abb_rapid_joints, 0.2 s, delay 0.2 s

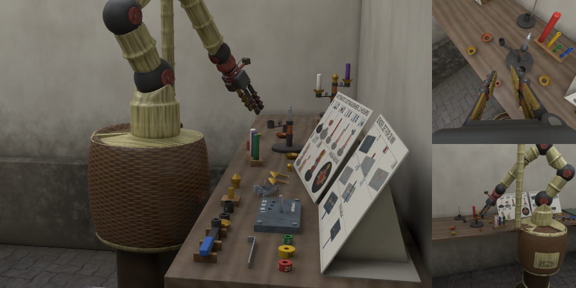R joints -76 -33 66 107 89 -6 98, 178 487 179, 25 59 -77, 92 -39 0, 35. Torso joints 262. Camera 945 -1457 499, -42 88 -22, 90 43 -1
MoveAbsJ [-76.5,-33.0,66.0,107.5,88.9,-6.1,98.1], vmax, fine, tool0;
g_MoveTo 35.3;
Set_torso [261.6];

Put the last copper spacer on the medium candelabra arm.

MoveAbsJ [-68.6,-47.5,88.7,97.6,79.1,10.2,89.0], vmax, fine, tool0;
